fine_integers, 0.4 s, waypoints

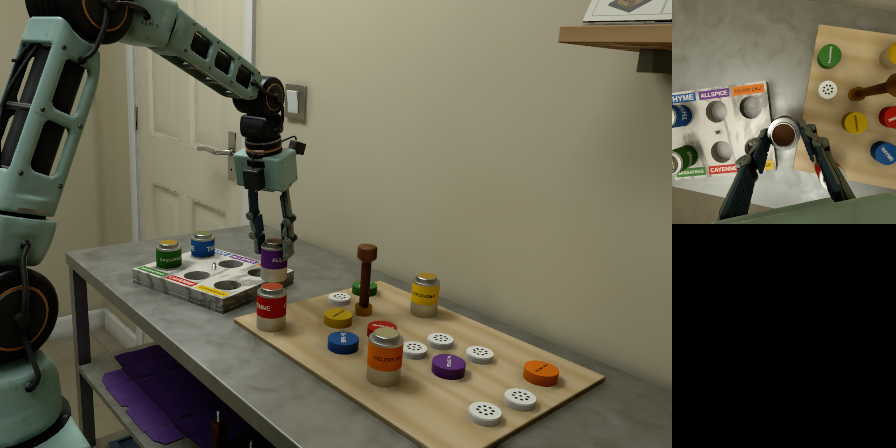R 529 183 121, 19 9 -98, 43 -90 0, 48. Base. Camera -78 -723 450, 62 74 -25, 77 -63 5
52915,18284,12054,-30068,-6790,-3215,4790,0,0,0

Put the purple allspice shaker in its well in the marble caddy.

52947,27855,13658,-28943,-9835,-3166,3410,-1,1,0
